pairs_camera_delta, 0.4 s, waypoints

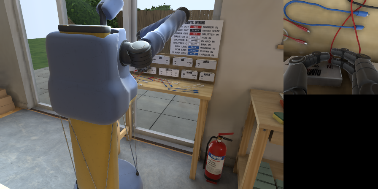R 12 -228 1876, 2 90 44, -93 -15 34, 2, tips 0 -14 159, 15 9 160, -15 12 161. Camera 1377, 1 -93 -37

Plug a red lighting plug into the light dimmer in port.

position x=+0 y=-1 z=-1 grip=+20 thumb thumb_x=+0 thumb_y=-10 thumb_z=+0 index index_x=+0 index_y=+12 index_z=+1 middle middle_x=+0 middle_y=+10 middle_z=-1
